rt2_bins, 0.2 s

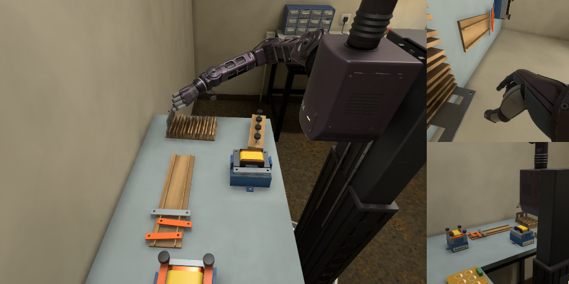R 537 -254 140, 86 1 -52, 9 98 16, 30, tips 13 9 104, 13 69 105, 6 36 62, -8 34 55, -18 33 50. Base. Camera 341 542 662, 4 -75 -66, -100 -5 1

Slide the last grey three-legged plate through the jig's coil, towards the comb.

0 114 110 114 109 137 134 158 128 128 128 128 128 128 128 128 128 128 128 128 128 128 128 128 128 128
